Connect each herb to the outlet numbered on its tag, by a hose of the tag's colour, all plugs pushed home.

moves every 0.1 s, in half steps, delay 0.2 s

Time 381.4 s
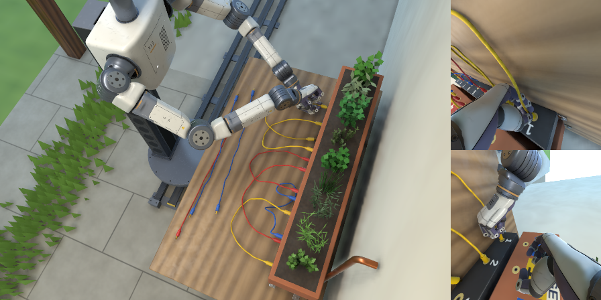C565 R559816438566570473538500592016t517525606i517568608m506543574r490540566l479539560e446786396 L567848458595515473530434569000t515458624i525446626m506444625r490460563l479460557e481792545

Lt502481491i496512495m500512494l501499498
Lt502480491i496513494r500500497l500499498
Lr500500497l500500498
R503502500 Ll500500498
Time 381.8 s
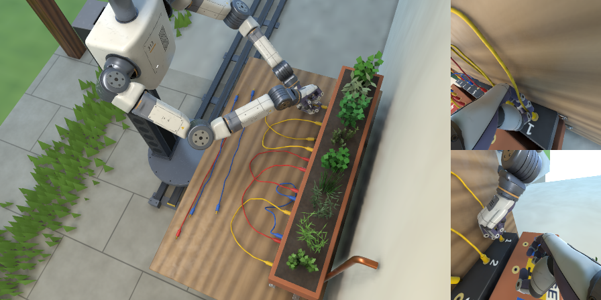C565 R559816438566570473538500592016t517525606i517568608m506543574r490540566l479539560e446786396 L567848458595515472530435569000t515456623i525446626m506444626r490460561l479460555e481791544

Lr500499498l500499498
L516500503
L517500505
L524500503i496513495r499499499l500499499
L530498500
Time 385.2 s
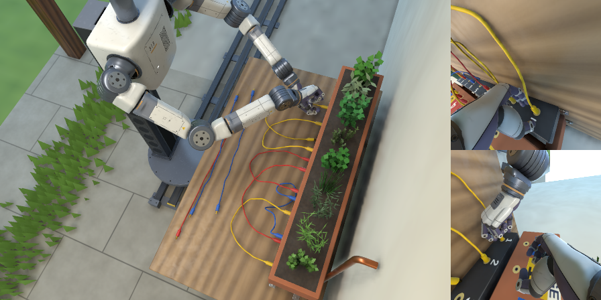C565 R560817437565571473538500592016t517525606i517568608m506543574r490540566l479539560e446786395 L566843458595515473530434569037t515474624i522424626m508420628r490460566l479461559e480791548

Lm499506499
hold
hold
hold
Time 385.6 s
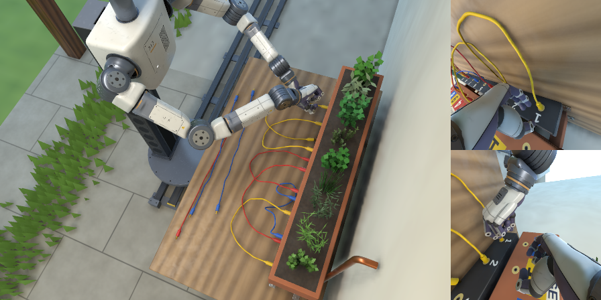C565 R560816438566571473538500592016t517525606i517568608m506543574r490540566l479539560e446786396 L564840459595515473530434569027t515474624i524432626m506432626r490460566l479461559e479792550

R486506501500496500500
R476520497499492499500
R474540482500486497500
R477558469500482497500
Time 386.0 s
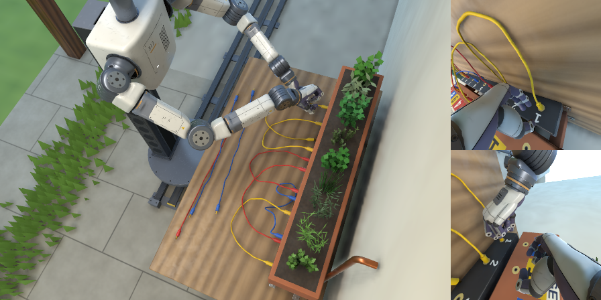C565 R558817438566571474536500593016t517525606i517568608m506543574r490540566l479539560e444787394 L563840459595515473530435569026t515474624i524432626m506432625r490460566l479461559e479792550

R485570454500478497500
R494576446500478497500
R500578443498478496500
R501576448498478496500
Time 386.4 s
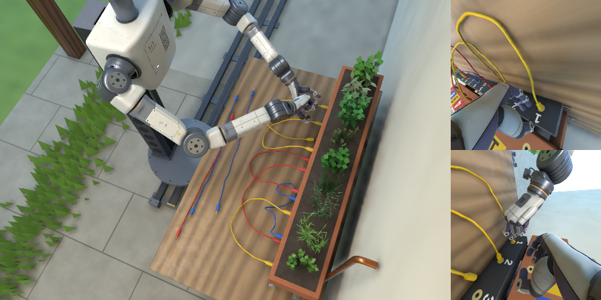C565 R554827432570569482526500597016t517525606i517568608m506543574r490540566l479539560e440789389 L563840459595515473530434569026t515474624i524432626m506432625r490460566l479461559e479792550

R501558460500482497500
R500538473500488497500
R501520487
hold
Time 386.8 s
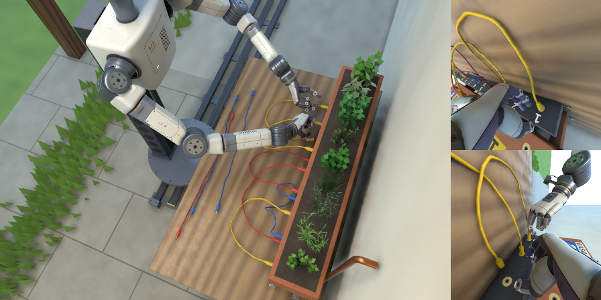C565 R554842422573568492511500599016t517525606i517568608m506543574r490540566l479539560e440791391 L563840459595515473530434569026t515474624i524432626m506432625r490460566l479461559e479792550

R500500500
hold
hold
hold
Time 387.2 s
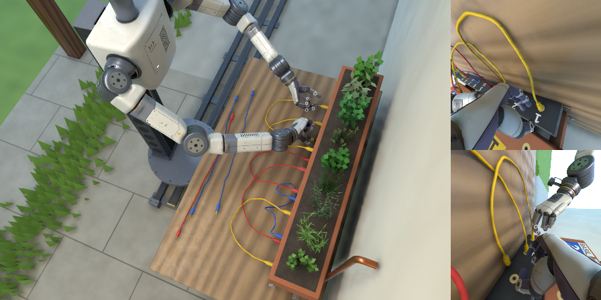C565 R554845420574567494509500600016t517525606i517568608m506543574r490540566l479539560e441791392 L563840459595515473530434569026t515474624i524432626m506432625r490460566l479461559e479792550

R503514500
R507530498500502500500
R508544497500504500500
R508548497500504500500t500505500i500495500
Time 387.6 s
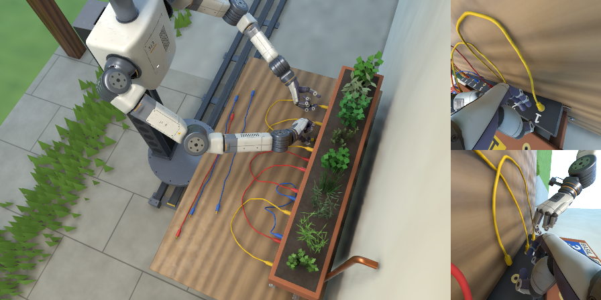C565 R555848420574567493509500600016t517525606i517568608m506543574r490540566l479539560e442791395 L563840459595515473530434569026t515474624i524432626m506432625r490460566l479461559e479792550

R504542498
R501530501i500495500
R500518500t500502500i501495500
Ri501495500
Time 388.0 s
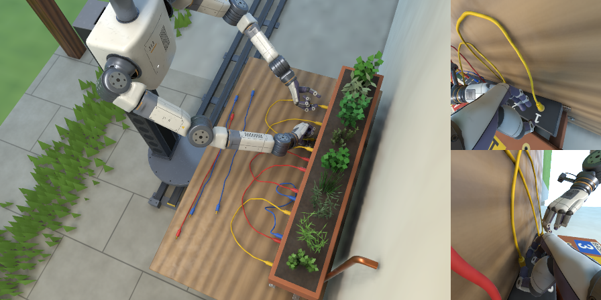C565 R556855420574567492511500599010t517529606i518564608m506543574r490540566l479539560e445790401 L563840459595515473530434569026t515474624i524432626m506432625r490460566l479461559e479792550

Rt500502500i501495500
Rt500503500i500495500
Rt500504500i500495500
Rt500499500i500499499
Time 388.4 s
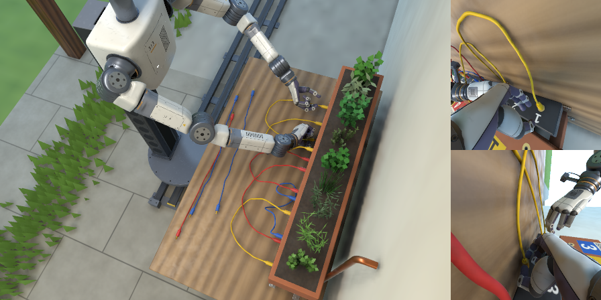C565 R556857420574567492511500599004t517532606i518558608m506543574r490540566l479539560e447788404 L563840459595515473530434569026t515474624i524432626m506432625r490460566l479461559e479792550

Rt501503498i501495497m500500499r500501498l500500498
Rt501508495i502491494m500500497r500500497
Rt501512494i502489493r500500497l501500497
Rm500500497r500500497
